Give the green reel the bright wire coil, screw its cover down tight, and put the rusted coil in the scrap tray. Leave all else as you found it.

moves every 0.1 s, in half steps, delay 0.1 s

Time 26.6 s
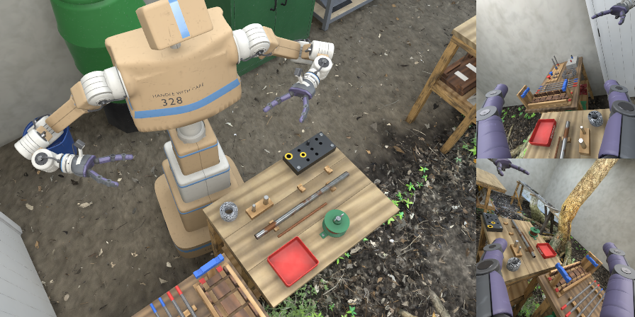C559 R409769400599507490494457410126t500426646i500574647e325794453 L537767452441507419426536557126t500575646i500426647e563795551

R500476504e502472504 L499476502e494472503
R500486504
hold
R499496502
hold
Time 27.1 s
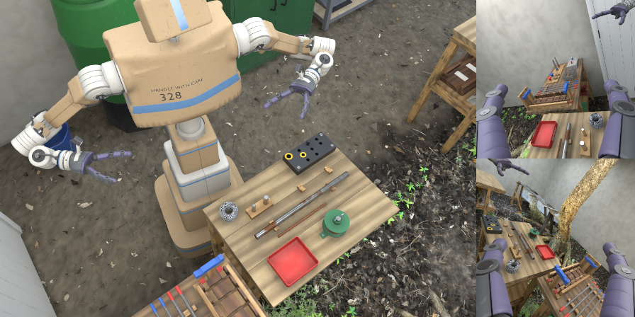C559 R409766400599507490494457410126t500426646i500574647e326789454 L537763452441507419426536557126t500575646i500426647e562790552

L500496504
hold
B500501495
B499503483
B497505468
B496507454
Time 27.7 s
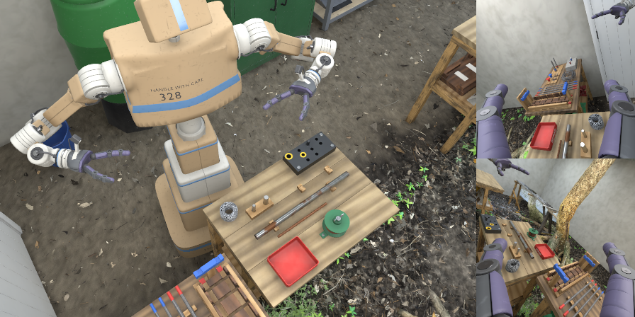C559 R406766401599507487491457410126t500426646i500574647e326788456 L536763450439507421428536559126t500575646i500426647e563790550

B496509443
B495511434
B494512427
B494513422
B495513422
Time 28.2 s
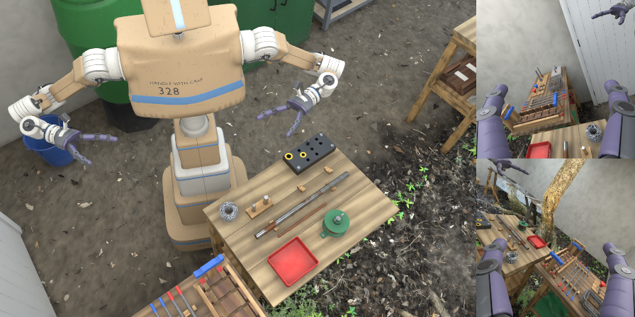C559 R389766417593507465471457414126t500426646i500574647e323788486 L527763435423507437443536574126t500575646i500426647e575790528

B495513425
B495512430
B495510438
B496508449
B497506462
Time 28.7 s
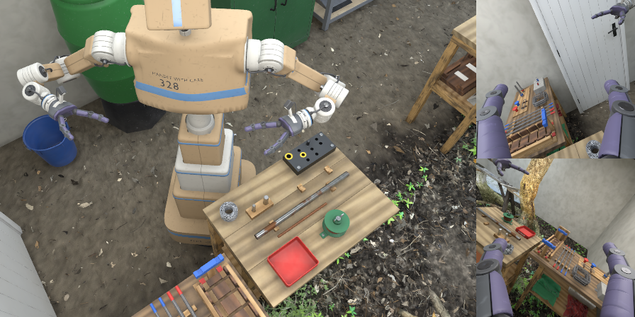C559 R376766438582507443451457424126t500426646i500574647e329789523 L513763422410507458463536585126t500575646i500426647e583790499

B498504475
B499502489
hold
hold
L506520494502492498500t500493500i500507500 B500500500
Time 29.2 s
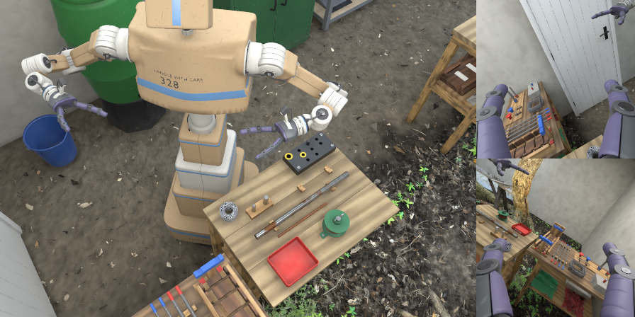C559 R373766443578507438446457427126t500426646i500574647e332789533 L509763419407507463468536588126t500575646i500426647e584790489

L513544485504482496500t500488500i500512500
L521566479506474494500t500488500i500512500
L527580475508468490500t500491500i500511500
L527586471509464488500t500493500i500511500
L525582473511464487500t500495500i500511500
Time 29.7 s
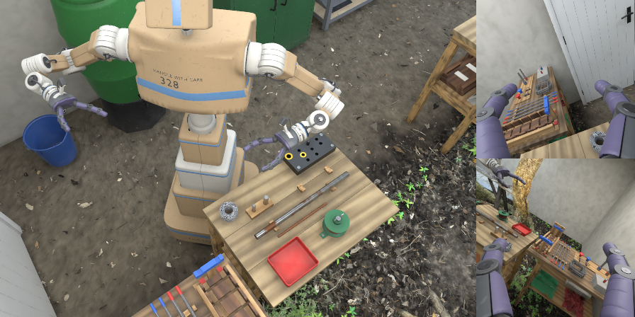C559 R373766444578507438446457427126t500426646i500574647e332788533 L514778413417514447454535581103t500560646i500441647e580794497

L525578475511464485500t500495500i500511500
L525576477513464485500t500494500i500511500
L525572479513464485500t500493500i500511500
L525568481513464485500t500492500i500511500
L525564483513466485500t500492500i500512500
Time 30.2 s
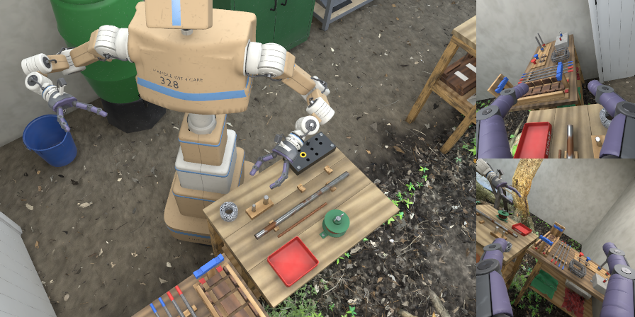C559 R373766444578507438446457427126t500426646i500574647e332788533 L521799406439529426434533567078t500551646i500457647e572801505

L525560483513464487500t500492500i500512500
L527558483515464487500t500492500i500512500
L529556485515464487500t500492500i500512500
L531552487515466487500t500489500i500506500
L534550488515464487500t500488500i500506500
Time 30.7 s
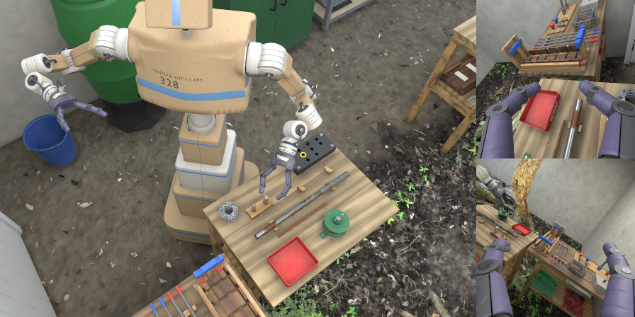C559 R373766444578507438446457427126t500426646i500574647e332788533 L528815401468544416420534549049t500539646i500473647e561807507

L538550490516464489500t500488500
L542546492516464489500t500497499i500506499
L546544492516464491500t500488496i500519493
L550540492518464493500t500495499i500506498
L556536493520466493500t500487497i500513495
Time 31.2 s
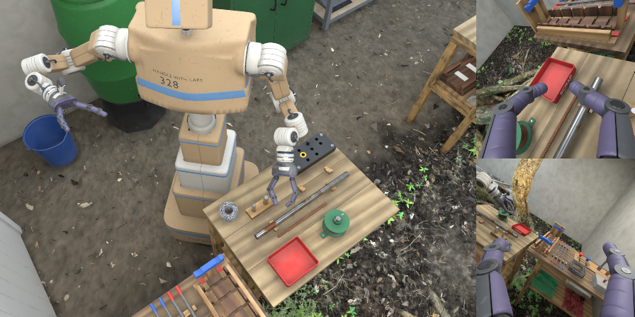C559 R373766444578507438446457427126t500426646i500574647e332788533 L539828398498557418411536527022t500524645i500486644e543815507

L564532495520466495500t500501502i500489503e429514469
L572528499522468497500i500490503e460510464
L580524500524470499500e500506454
L594518502528470501500e499504430
L602512501530472505500t500501500
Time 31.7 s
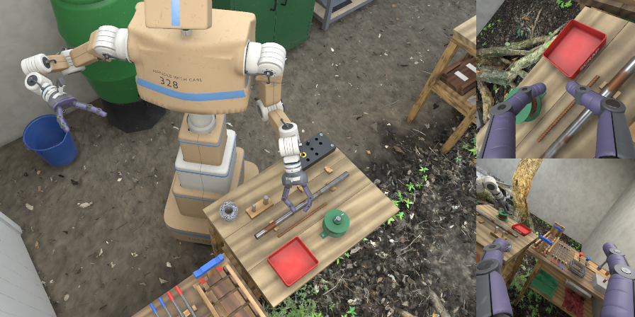C559 R373766444578507438446457427126t500426646i500574647e332789533 L556837397520572434407535510027t500522646i500479646e530818498

L600506503532476507500
L604502505532480509500
L602498507533484511500
L596494508533488513500
L576492506526492509500
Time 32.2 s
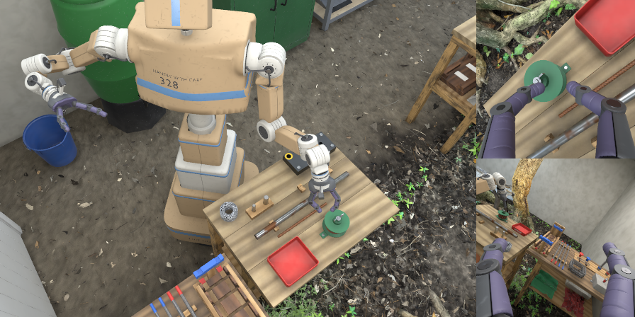C559 R373766443578507438446457427126t500426646i500574647e333789533 L581840398522589461403525502028t500523646i500478646e531816473

L552492506518496507500
L528494505
hold
hold
hold
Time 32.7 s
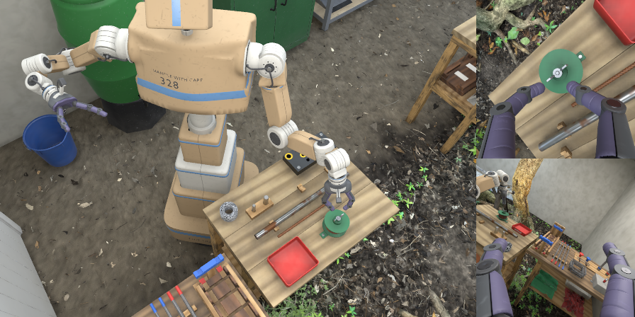C559 R373766444578507438446457427126t500426646i500574647e333789534 L590839399519594472402521503029t500523646i500478646e540811463

hold
hold
L502498502
hold
L502496502
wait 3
L504508496508500506500
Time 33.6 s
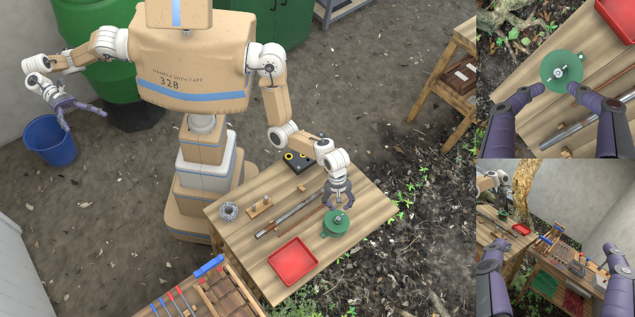C559 R373766443578507438446457427126t500426646i500574647e333789534 L590839399519594472402521502029t500523646i500478646e540811463

L507516488517500511500
L511526479525502517500
L511532477527502519500
L507536486525502517500
L506536494521500513500
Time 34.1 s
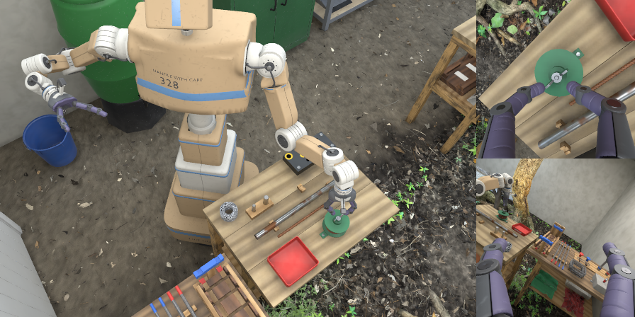C559 R373766443578507438446457427126t500426646i500574647e333789534 L592844396509599487401510506029t500523646i500478646e548805456

L502536500517500511500
L502530502512500509500
L500518502
hold
hold
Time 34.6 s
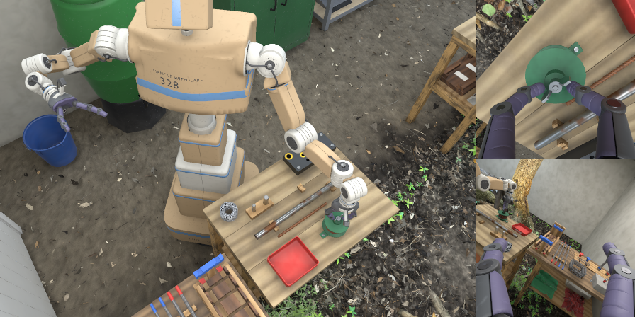C559 R373766443578507438446457427126t500426646i500574647e333789534 L592853395500600501400500507029t500523646i500478646e554799450

hold
L500498502500500500500
Lt500495500i500504500
L502496500500494500500
L502496500500488500500i500504500
